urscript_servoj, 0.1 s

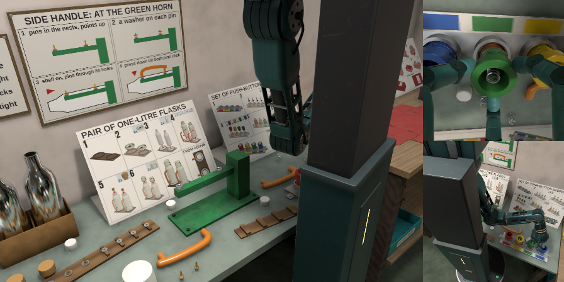R joints 88 11 103 -21 -87 -145, 61 -389 830, 5 9 -99, 60 79 10, 48, tips 0 -32 152, 28 16 152, -28 16 152. Torso joints 684. Base. Camera -327 627 1391, 63 -64 -44, -73 -68 -5
servoj([1.5366, 0.1997, 1.7940, -0.3744, -1.5247, -2.5348])
rq_move(172)
set_thumb([0.000, -0.032, 0.152])
set_index([0.028, 0.016, 0.152])
set_middle([-0.028, 0.016, 0.152])
set_torso([0.684])
set_base([0.000, 0.000, 0.0000])

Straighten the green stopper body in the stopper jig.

servoj([1.5363, 0.2005, 1.8007, -0.3745, -1.5308, -2.5373])
rq_move(197)
set_thumb([0.000, -0.026, 0.151])
set_index([0.022, 0.012, 0.149])
set_middle([-0.022, 0.013, 0.149])
set_base([0.000, 0.000, -0.0001])
